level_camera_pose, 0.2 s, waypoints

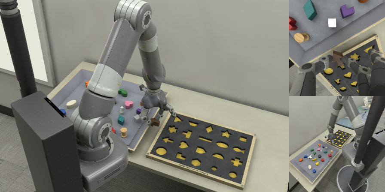R 67 1140 1212, 3 100 2, 84 -3 55, 23, tips 0 -24 176, 30 101 173, 0 22 178, -30 101 173. Base. Camera 2042, 1 64 77, 100 -2 0
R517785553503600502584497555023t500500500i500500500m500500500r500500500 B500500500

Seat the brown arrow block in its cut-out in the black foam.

R527786545503600502586497551008t500504498m500493498
